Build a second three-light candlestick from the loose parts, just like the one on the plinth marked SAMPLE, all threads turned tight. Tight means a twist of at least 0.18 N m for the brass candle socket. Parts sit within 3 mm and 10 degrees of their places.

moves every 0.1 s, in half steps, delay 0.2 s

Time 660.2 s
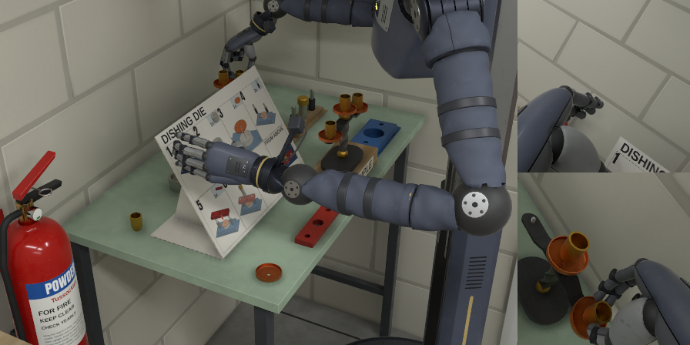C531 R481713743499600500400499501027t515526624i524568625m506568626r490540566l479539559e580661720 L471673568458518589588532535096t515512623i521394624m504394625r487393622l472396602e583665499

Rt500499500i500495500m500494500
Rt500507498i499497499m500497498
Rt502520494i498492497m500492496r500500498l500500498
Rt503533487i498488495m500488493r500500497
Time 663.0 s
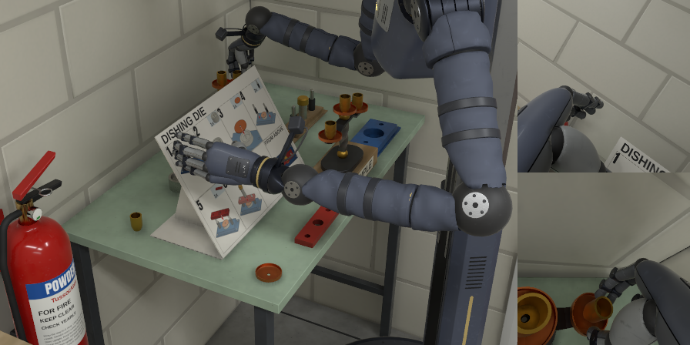C531 R481714743500600500457500590033t514523624i524571625m506571625r490540564l479539558e565681690 L471673568458518589588532535096t515512623i521394624m504394625r487393622l472396602e583665499

Rl500500501
hold
Rt501498500i500502500m500502500
R498500498
R494500497
R492498497t500499500
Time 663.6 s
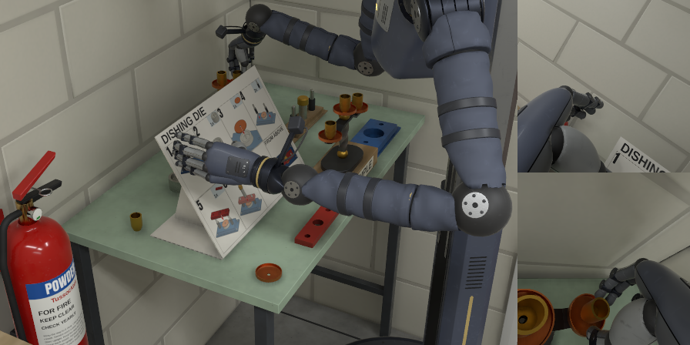C531 R481713743500600500457500590033t515523624i524571625m506571625r490540566l479539560e565680691 L471673568458518589588532535096t515512623i521394624m504394625r487393622l472396602e583665499

R492498497t500502500i500498500m500498500
R494498499500492500500t500504500
R498498500500478500500t500501500m500499500
R502500502500452500500m500499500
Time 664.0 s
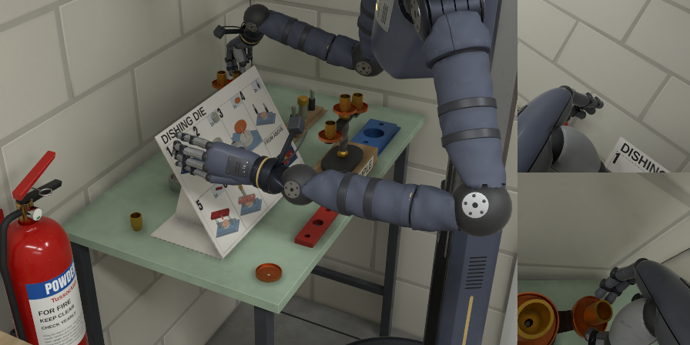C531 R479713742500600500457500590036t515521624i524572625m506573625r490540566l479539560e564681691 L471673568458518589588532535096t515512623i521394624m504394625r487393622l472396602e583665499

R502500500500426500500t500499500
R502500502500412500500
R502500502498410500500t500502500i500498500m500498500
R500500500498410500500t500505499i500497499
